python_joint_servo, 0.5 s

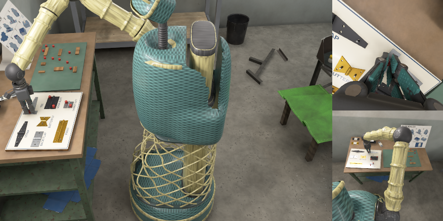R joints 127 5 43 94 -47 -54 34, 733 87 47, 0 -1 -100, 42 -91 0, 8. Torso joints 501. Base. Camera -41 1354 1208, 4 -74 -67, -100 -5 0
arm.servo_j([2.217, 0.085, 0.757, 1.649, -0.813, -0.945, 0.589])
arm.gripper.move(0.008)
torso.move(0.501)
base.move(0.000, 0.000, 0.000)

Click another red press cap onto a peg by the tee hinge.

arm.servo_j([2.201, 0.088, 0.760, 1.648, -0.829, -0.941, 0.597])
arm.gripper.move(0.005)
torso.move(0.500)
